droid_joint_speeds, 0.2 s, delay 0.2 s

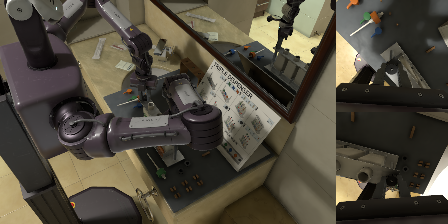R joints 104 35 -117 114 -68 3 -33, 417 -133 170, 0 0 -100, 34 -94 0, 24. L joints 109 34 -123 115 -64 5 35, 416 137 169, 0 0 -100, 74 -67 0, 25. Torso joints 786. Base. Camera 31 -716 1080, 35 58 -73, 87 -50 1

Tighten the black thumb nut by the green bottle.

[-0.10, 0.00, 0.08, -0.03, -0.05, -0.06, 2.17, 0.87, 0.22, -0.16, -0.33, 0.02, 0.31, 0.10, -2.09, 0.85, 0.012, 0.000, 0.000, 0.00]
